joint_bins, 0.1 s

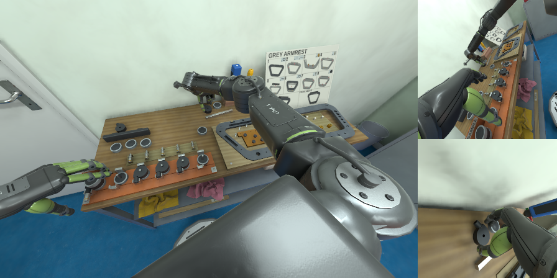R joints 82 22 -103 41 58 -77 80, 653 -350 35, -17 -11 -98, 57 -82 0, 57, tips 15 11 124, 24 82 125, 6 83 125, -10 40 66, -22 39 60. L joints 54 84 -52 134 114 -44 -31, 334 171 197, 10 -29 -95, -33 89 -31, 96, tips 15 12 123, 21 -106 124, 4 -106 125, -13 -107 122, -28 -104 102. Torso joints 412. Base. Head -30 52. Camera 87 -37 554, 53 -31 -79, -50 -87 0

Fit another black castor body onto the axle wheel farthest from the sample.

127 127 128 126 128 129 128 144 128 131 128 128 126 128 128 126 128 128 128 128 128 128 128 128 128 128 128 128 128 128 255 128 128 128 128 128 128 128 128 128 128 128 128 128 128 128 128 128 128 128 128 128
